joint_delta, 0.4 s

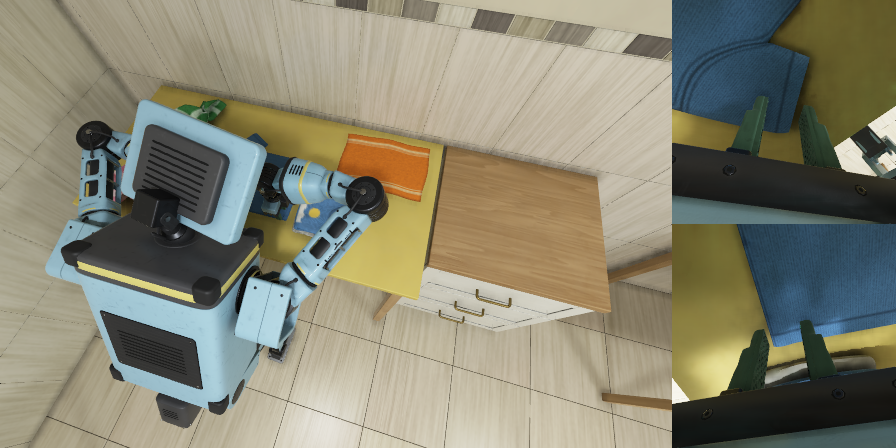R joints 146 33 -107 126 -78 76 -1, 394 -112 852, 0 -1 -100, 100 0 0, 32. L joints 135 33 -93 137 98 -85 44, 327 104 851, -1 0 -100, -86 -51 1, 32. Torso joints 295. Base. Camera -25 -436 1787, 41 12 -90, 27 -96 -1

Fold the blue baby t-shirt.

R488504490513477491511500 L495491477495476515510500 T496
